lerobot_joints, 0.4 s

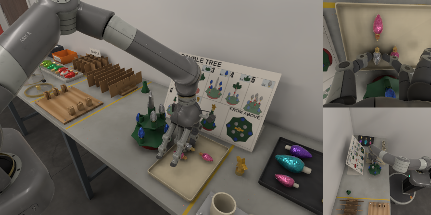R joints -32 63 -62 101 39 65 111, 592 -142 30, -5 -14 -99, -100 -1 5, 28, tips 0 -27 176, 30 123 159, 0 24 178, -30 125 157. Torso joints 743. Base. Camera 127 -452 571, 60 57 -56, 68 -73 -2
{"j1.pos": -32.5, "j2.pos": 63.1, "j3.pos": -61.6, "j4.pos": 101.1, "j5.pos": 39.1, "j6.pos": 64.7, "j7.pos": 111.2, "grip.pos": 18, "thumb_x.pos": 0.0, "thumb_y.pos": -26.8, "thumb_z.pos": 176.1, "index_x.pos": 30.3, "index_y.pos": 123.0, "index_z.pos": 158.6, "middle_x.pos": 0.0, "middle_y.pos": 24.5, "middle_z.pos": 178.2, "ring_x.pos": -30.3, "ring_y.pos": 124.7, "ring_z.pos": 156.6, "t1.pos": 743.2, "forward.pos": 0.0, "left.pos": 0.0, "turn_left.pos": 0.0}

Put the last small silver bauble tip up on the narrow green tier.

{"j1.pos": -32.5, "j2.pos": 63.1, "j3.pos": -61.6, "j4.pos": 101.1, "j5.pos": 39.1, "j6.pos": 64.8, "j7.pos": 111.2, "grip.pos": 4, "thumb_x.pos": 0.0, "thumb_y.pos": -18.9, "thumb_z.pos": 174.1, "index_x.pos": 30.3, "index_y.pos": 120.0, "index_z.pos": 160.6, "middle_x.pos": 0.0, "middle_y.pos": 13.7, "middle_z.pos": 175.4, "ring_x.pos": -30.3, "ring_y.pos": 118.7, "ring_z.pos": 161.6, "t1.pos": 743.2, "forward.pos": 0.0, "left.pos": 0.0, "turn_left.pos": 0.0}
